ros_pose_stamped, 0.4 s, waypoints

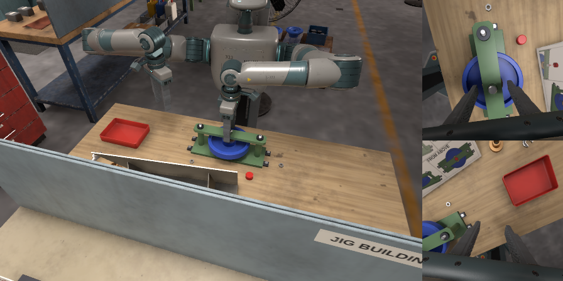R 436 -287 183, 0 0 -100, -66 -75 0, 60. L 490 -11 112, 0 0 -100, 99 -12 0, 71. Base. Camera 1251 55 813, -70 -13 -70, -17 99 -1
right_pose: {position: {x: 0.4362, y: -0.2869, z: 0.1826}, orientation: {x: -0.936, y: 0.352, z: 0.001, w: 0.001}}
right_gripper: {position: 0.0599}
left_pose: {position: {x: 0.4897, y: -0.0107, z: 0.1121}, orientation: {x: -0.749, y: -0.662, z: -0.001, w: 0.001}}
left_gripper: {position: 0.0711}
base: {forward: 0.0000, left: 0.0000, turn_left: 0.000}

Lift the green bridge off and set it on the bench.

right_pose: {position: {x: 0.4363, y: -0.2869, z: 0.1824}, orientation: {x: -0.936, y: 0.351, z: 0.002, w: 0.001}}
left_pose: {position: {x: 0.4896, y: -0.0113, z: 0.1100}, orientation: {x: -0.749, y: -0.662, z: -0.001, w: 0.002}}
left_gripper: {position: 0.0338}
base: {forward: 0.0000, left: 0.0001, turn_left: 0.001}
